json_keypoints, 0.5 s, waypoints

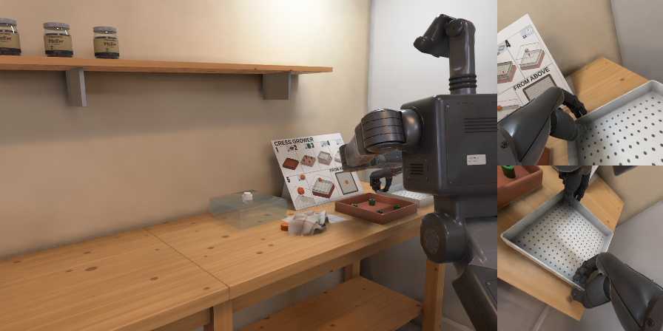R 529 -301 728, -26 -13 -96, 85 44 -29, 15, tips 15 32 124, 24 61 126, 6 63 125, -10 41 66, -21 39 60. L 640 -94 728, 26 -9 -96, -87 -45 -20, 13, tips 15 -33 125, 24 -61 126, 7 -61 125, -10 -41 66, -22 -39 59. Base. Camera -889 727 1156, 97 -15 -18, -16 -99 -2
{"right": {"points": [560.1, -284.7, 843.2, 514.0, -308.4, 733.6, 543.9, -293.0, 723.3], "thumb": [15.4, 31.6, 124.4], "index": [23.9, 60.9, 125.6], "middle": [6.4, 62.7, 125.0], "ring": [-10.0, 40.6, 66.2], "little": [-21.0, 39.4, 59.5]}, "left": {"points": [608.1, -83.4, 843.6, 625.5, -101.4, 725.1, 654.0, -86.7, 731.6], "thumb": [15.3, -33.4, 124.8], "index": [23.8, -60.9, 125.5], "middle": [6.7, -61.3, 125.1], "ring": [-9.6, -40.7, 66.1], "little": [-21.7, -39.3, 59.1]}, "base": [0.0, 0.0, 0.000]}

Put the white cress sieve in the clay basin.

{"right": {"points": [560.4, -285.0, 840.1, 520.7, -305.4, 728.3, 537.7, -296.6, 722.4], "thumb": [15.5, 40.1, 124.5], "index": [24.0, 50.4, 124.8], "middle": [6.4, 54.0, 125.0], "ring": [-10.3, 40.1, 65.5], "little": [-21.5, 39.4, 59.6]}, "left": {"points": [607.3, -82.9, 841.2, 630.3, -98.0, 724.0, 647.7, -89.0, 727.9], "thumb": [15.4, -38.0, 124.0], "index": [24.0, -50.5, 124.8], "middle": [6.7, -51.7, 125.2], "ring": [-9.6, -40.7, 66.2], "little": [-21.6, -39.3, 59.2]}}
